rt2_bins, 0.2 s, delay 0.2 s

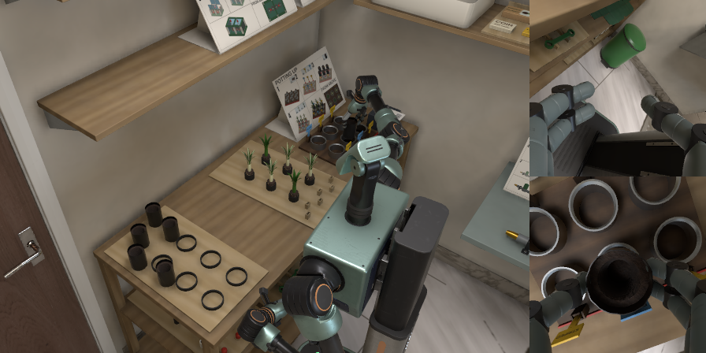R 390 -819 128, 22 -12 -97, -46 -89 0, 49, tips 0 -33 145, 12 34 147, -12 34 146. L 208 51 14, -8 -84 -53, -73 -31 60, 44, tips 0 31 145, 12 -30 147, -12 -30 147. Base. Camera -203 896 1409, 38 -64 -67, -86 -52 0

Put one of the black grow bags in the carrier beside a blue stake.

0 128 128 120 127 125 128 184 128 128 128 128 128 128 128 128 128 128 128 128 128 128 128 165 128 128 128 128 128 128 128 128 128 128 128 128
